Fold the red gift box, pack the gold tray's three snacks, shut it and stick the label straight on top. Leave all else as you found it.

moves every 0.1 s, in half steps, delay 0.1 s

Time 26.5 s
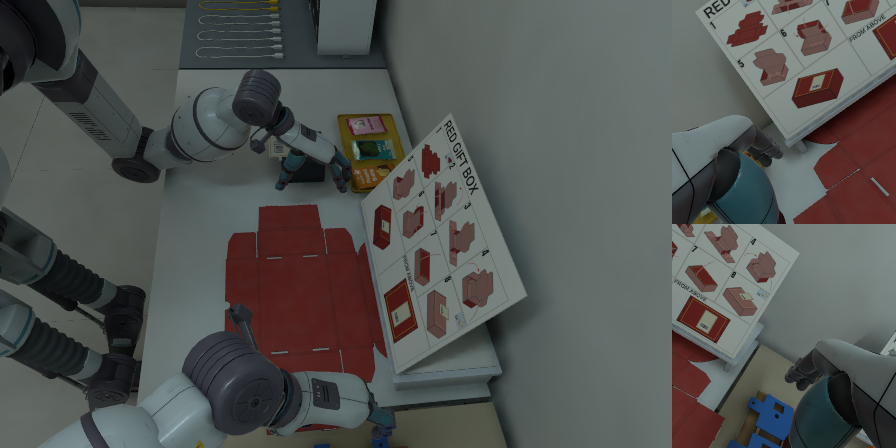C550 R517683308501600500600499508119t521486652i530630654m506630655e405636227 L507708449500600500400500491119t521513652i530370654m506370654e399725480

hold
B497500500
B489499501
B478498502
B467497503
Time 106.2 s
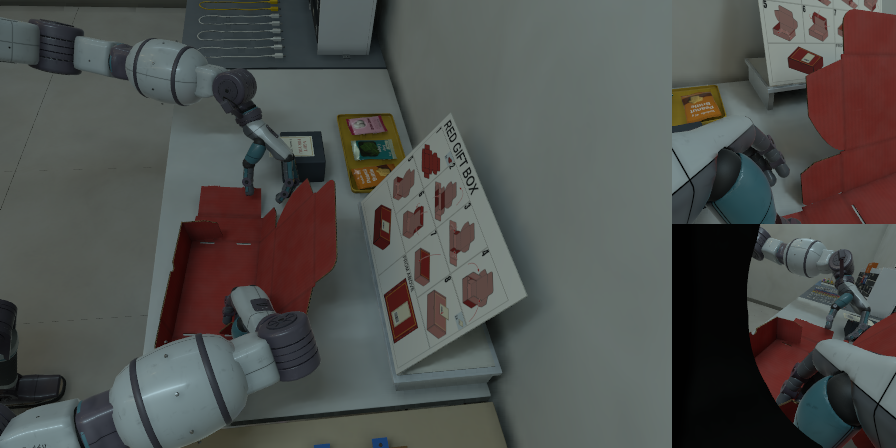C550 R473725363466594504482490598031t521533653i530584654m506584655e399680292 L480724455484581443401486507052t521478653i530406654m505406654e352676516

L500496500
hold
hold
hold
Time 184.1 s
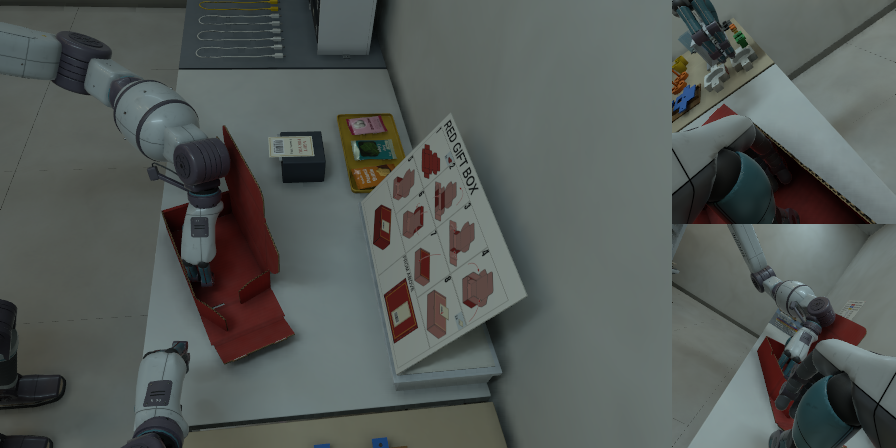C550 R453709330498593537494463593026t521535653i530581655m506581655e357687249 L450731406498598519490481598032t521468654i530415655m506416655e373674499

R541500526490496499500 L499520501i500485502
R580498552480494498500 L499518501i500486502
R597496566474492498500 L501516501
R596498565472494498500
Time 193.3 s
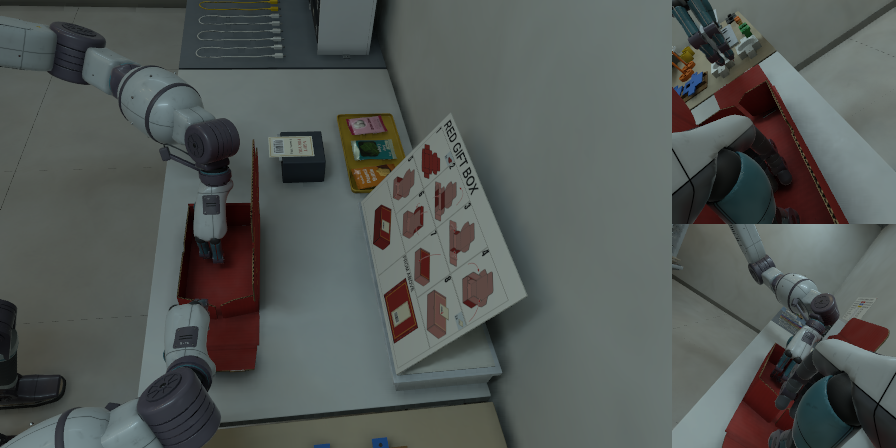C550 R458708347497593536491464593026t521535653i530581655m505581654e367690260 L453731421497598519487481597031t521467654i530417655m506416654e368672505

hold
hold
Li500482502
hold
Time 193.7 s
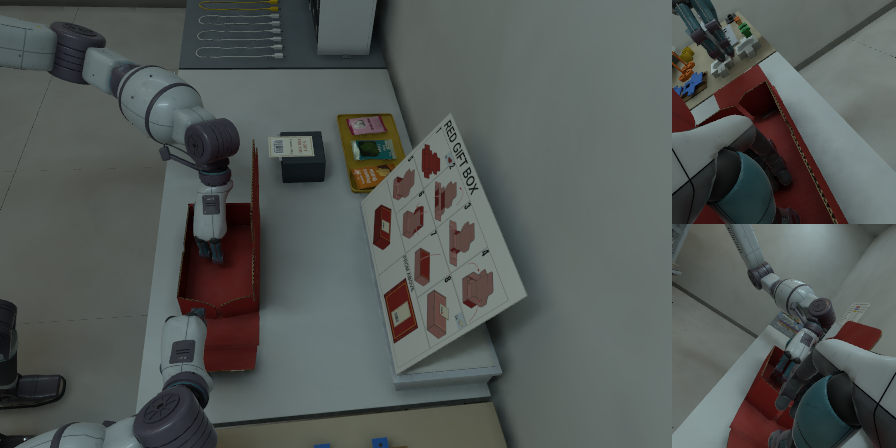C550 R458709345497593537491463592025t521535653i530581655m505580654e366690259 L453731421497598519487481597031t521467654i529417655m506416654e368672505

R504506499
hold
Li500481502
hold
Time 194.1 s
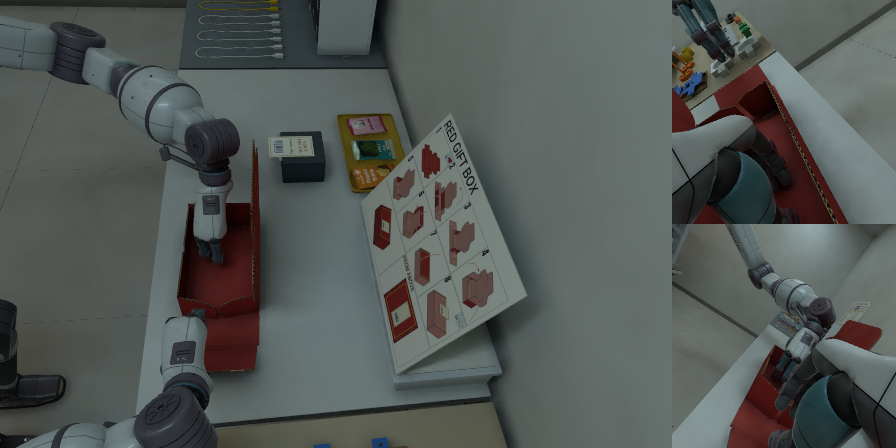C550 R458709345496593537491463592025t521535653i530581655m505580654e366690259 L453731421497598519487481597031t521467654i530417655m506416654e368672505

hold
R508520494504500501500t500497500i500503500m500504500
R514538491507500501500t500494500i500507500m500507500 Li501481502
R517548491507500501500t500491500i500510500m500510500
R517544494507500501500t501489500i500511500m500510500
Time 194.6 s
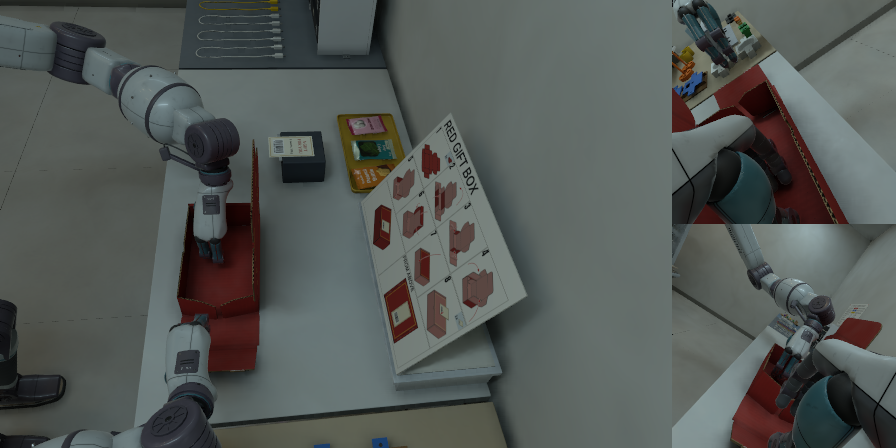C550 R460715344496591541491459591037t521529653i530587655m505587654e366692261 L453731421497598519487481597031t521467654i530416654m506416654e368672505

R513544501506500500500
R509546506503500500500
R504544510 Li500481502
R502540518
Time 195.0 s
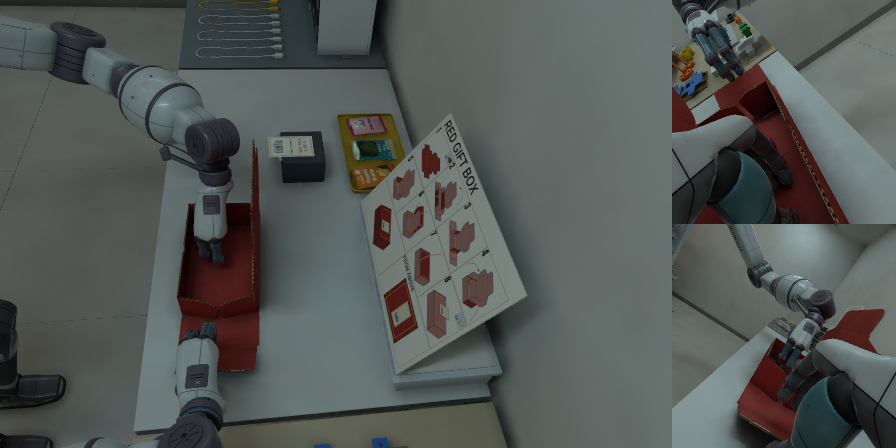C550 R461724345495590544491456589052t522522653i530594655m505594654e365696265 L453731421497598519487480597031t521467654i530416654m506416654e368672505

R501524534503500500500
R499504544508502500500e500512517 Li499482502
R498480545517502503500
R499464538524500504500
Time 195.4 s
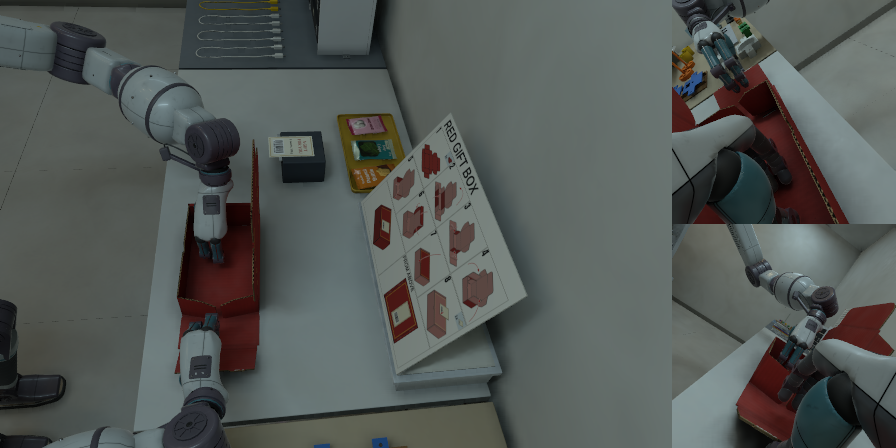C550 R461725354495587550492450586053t522521653i530594655m505594654e365699269 L453731421497598519487480597031t521467654i530416654m506416654e368672505

R499456533531500502500
R501454531534500502500t500501500
R501456534530500504500
R501456540523500502500t499503500
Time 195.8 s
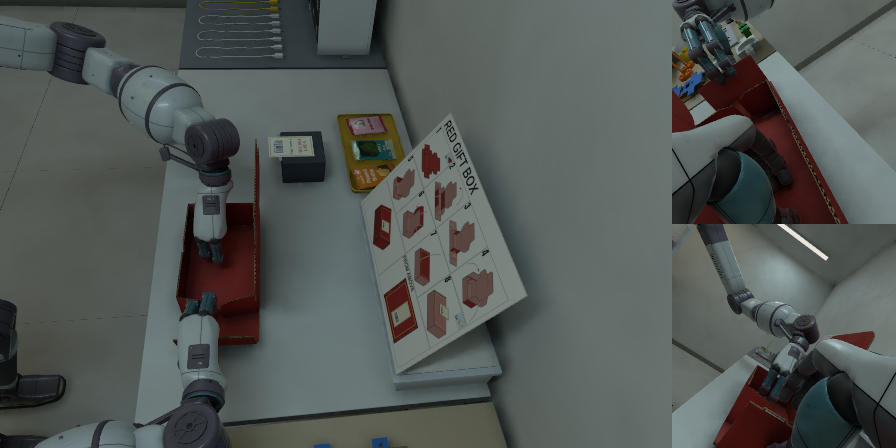C550 R460714361493573568493432573055t522519654i530594655m505594654e364703275 L453731421497598519487480597031t521467654i530416654m506416654e368672505

R498456548
R498456559t499505499
R498464568 Li500481502
R496474574t500504499e515506525
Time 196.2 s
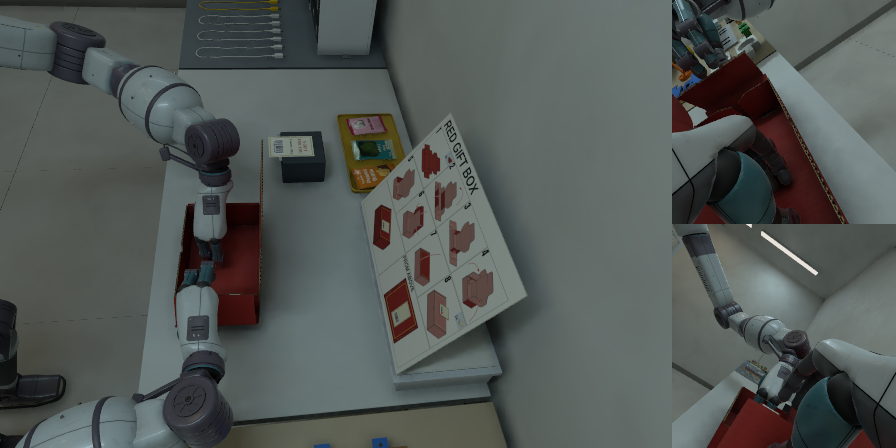C550 R459704374493570571493429570052t521522653i530594655m505594654e366705280 L453731421497598519487480597031t521467654i530416654m506416654e368672505

R496488579e513508529
R497496567e509510528
R501490504
R509482436 Li500482503
